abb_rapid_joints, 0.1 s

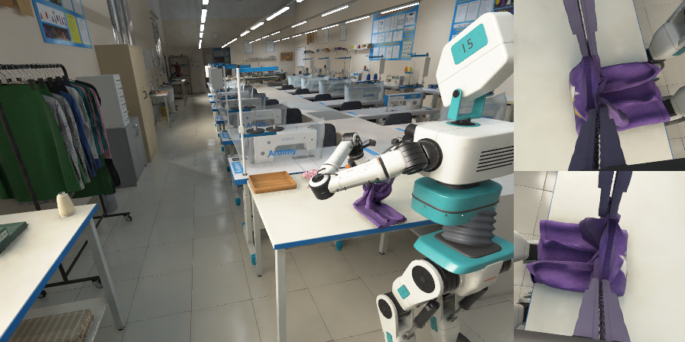R joints 82 28 -83 122 -101 79 10, 358 6 157, 9 30 -95, 99 -12 6, 3. L joints 48 50 -43 124 -93 91 -35, 369 127 162, -1 -44 -90, -99 12 -5, 3. Torso joints 355. Base. Camera -638 995 743, 89 -28 -37, -31 -95 -5
T_ROB_R: MoveAbsJ [82.0,28.3,-83.5,121.8,-100.8,78.8,9.8], vmax, fine, tool0;
T_ROB_R: g_MoveTo 3.1;
T_ROB_L: MoveAbsJ [47.6,49.7,-42.6,123.7,-92.7,91.4,-35.0], vmax, fine, tool0;
T_ROB_L: g_MoveTo 3.5;
Set_torso [355.0];
Set_base [0.0,0.0,0.0];

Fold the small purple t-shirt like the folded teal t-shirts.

T_ROB_R: MoveAbsJ [81.1,27.2,-84.7,126.6,-103.5,79.3,15.6], vmax, fine, tool0;
T_ROB_R: g_MoveTo 0.3;
T_ROB_L: MoveAbsJ [43.1,54.1,-41.3,130.0,-92.7,88.1,-33.9], vmax, fine, tool0;
T_ROB_L: g_MoveTo 0.1;
Set_base [0.1,0.0,0.0];
